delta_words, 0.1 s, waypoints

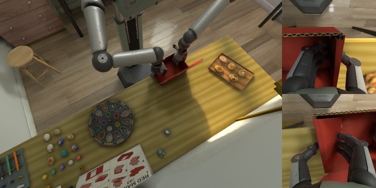R 98 926 492, 14 99 8, 85 -16 51, 48, tips 0 -35 145, 23 30 146, 0 30 146, -23 28 146. L 263 959 603, 7 100 2, 90 -7 43, 4, tips 0 19 145, 23 -4 144, 0 -2 144, -23 0 144. Base. Camera 976, -3 94 34, 100 4 0

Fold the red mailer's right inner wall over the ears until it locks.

R left 1 down 10 tipnear 2 tipleft 4 close 1t500500500i500499501m500500500r500502500 L down 13 away 3 tipaway 0 close 4t500477490i500506498m500508497r500506498 B500500500
